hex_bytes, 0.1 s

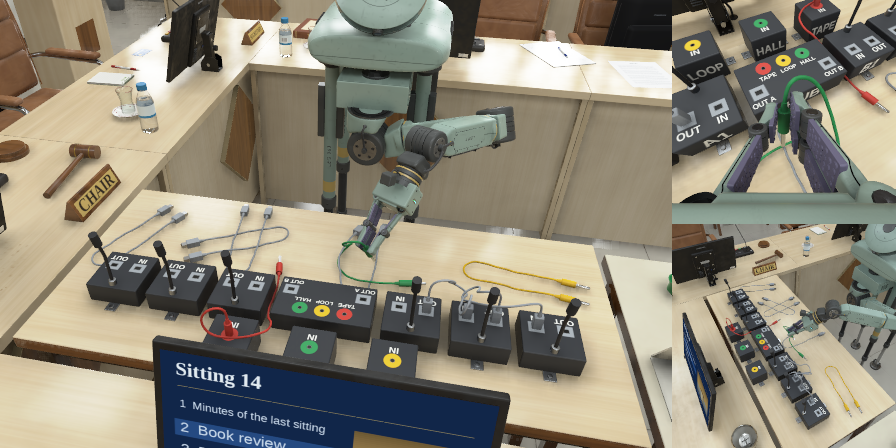R 79 708 884, -49 64 -60, -77 0 63, 13. Base. Camera 827, 1 60 80, 100 -1 0

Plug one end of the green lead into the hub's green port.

87A85787289B87778BFFC800800800
